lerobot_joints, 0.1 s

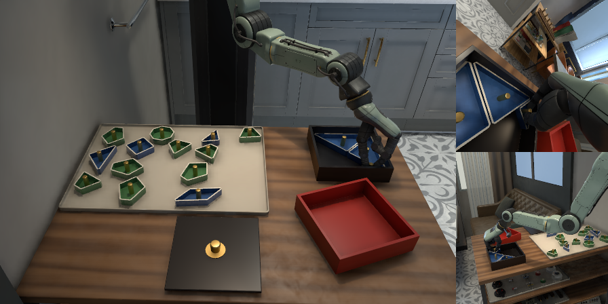R joints -49 21 75 5 -56 -39, 506 501 48, 34 -8 -94, 17 98 -2, 2, tips 20 41 148, 22 69 149, 9 54 76, -13 52 68. Torso joints 726. Camera 1348 238 707, -78 -12 -62, -15 99 0
{"j1.pos": -48.7, "j2.pos": 21.0, "j3.pos": 74.9, "j4.pos": 4.9, "j5.pos": -55.6, "j6.pos": -39.4, "grip.pos": 1, "thumb_x.pos": 19.5, "thumb_y.pos": 40.8, "thumb_z.pos": 148.1, "index_x.pos": 22.1, "index_y.pos": 68.7, "index_z.pos": 149.3, "middle_x.pos": 8.5, "middle_y.pos": 54.3, "middle_z.pos": 76.0, "ring_x.pos": -13.4, "ring_y.pos": 52.0, "ring_z.pos": 67.7, "t1.pos": 726.1}

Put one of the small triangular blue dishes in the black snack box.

{"j1.pos": -48.7, "j2.pos": 21.0, "j3.pos": 74.4, "j4.pos": 5.0, "j5.pos": -55.0, "j6.pos": -39.5, "grip.pos": 2, "thumb_x.pos": 19.5, "thumb_y.pos": 39.8, "thumb_z.pos": 148.1, "index_x.pos": 22.1, "index_y.pos": 69.7, "index_z.pos": 149.3, "middle_x.pos": 8.5, "middle_y.pos": 53.4, "middle_z.pos": 76.4, "ring_x.pos": -13.4, "ring_y.pos": 52.1, "ring_z.pos": 67.7, "t1.pos": 726.1}
